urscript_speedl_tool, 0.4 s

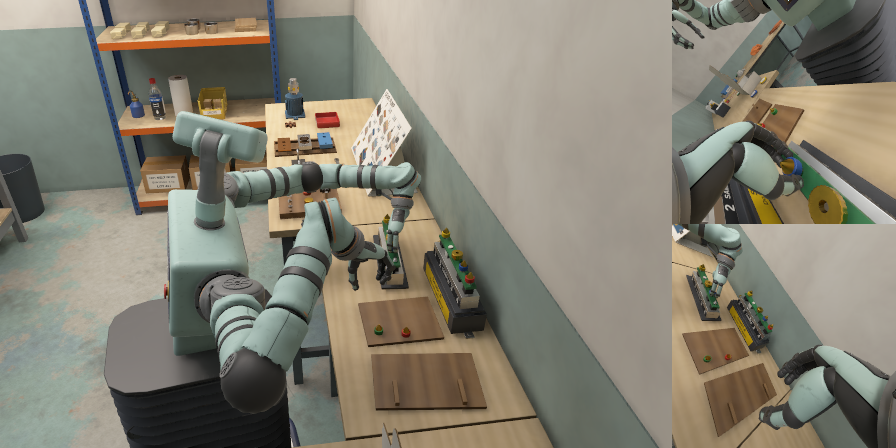R 55 667 802, 0 100 0, 90 0 44, 42, tips 13 12 105, 18 66 105, 3 67 105. L 155 904 1244, 0 100 1, 22 0 98, 21, tips 12 -22 104, 18 -56 105, 3 -54 104. Base. Camera 1002, -1 55 83, 100 1 0

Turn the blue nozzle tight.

speedl(in_tool([0.001, 0.000, 0.000, 0.00, 0.00, 0.00]), a=5) # right
rq_move(121) # right
set_thumb([0.000, 0.000, 0.000]) # right
set_index([0.000, 0.000, 0.000]) # right
set_middle([0.000, 0.000, 0.000]) # right
speedl(in_tool([0.003, 0.002, 0.000, 0.01, -0.01, -1.82]), a=5) # left
rq_move(168) # left
set_thumb([0.001, 0.007, 0.000]) # left
set_index([0.000, -0.003, 0.000]) # left
set_middle([0.000, -0.007, 0.003]) # left
set_base([0.000, 0.000, 0.000])
